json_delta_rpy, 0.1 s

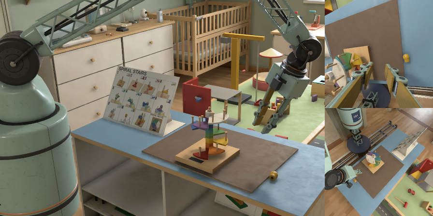R 712 -475 209, -6 39 -92, -31 -88 -35, 39. Camera -590 -1068 839, 71 60 -37, 63 -78 -4

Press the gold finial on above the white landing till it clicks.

{"arm": {"position": {"x": 0.6, "y": -8.6, "z": -11.0}, "rotation": {"roll": -0.1, "pitch": 2.0, "yaw": 3.6}}}
